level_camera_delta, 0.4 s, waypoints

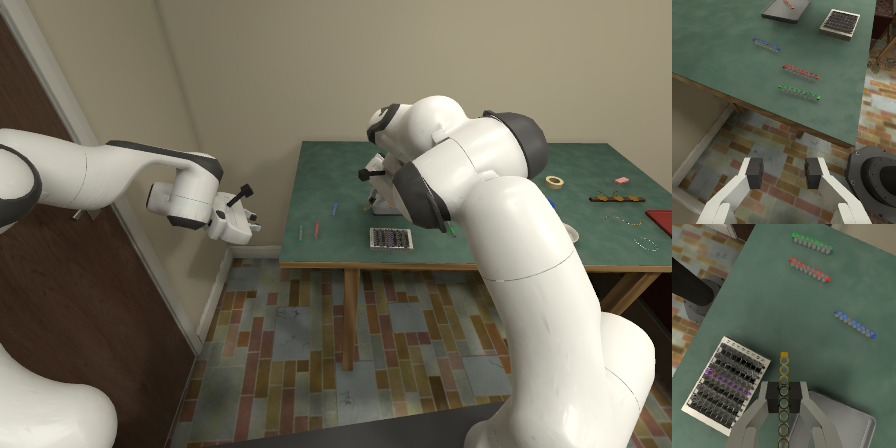R 118 620 820, -50 84 -21, -41 -2 91, 8. L -244 646 750, 75 58 32, 39 0 -92, 37. Camera 1523, 0 66 75, 100 0 0

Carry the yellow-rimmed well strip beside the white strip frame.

R598505449486437513497 L500500500
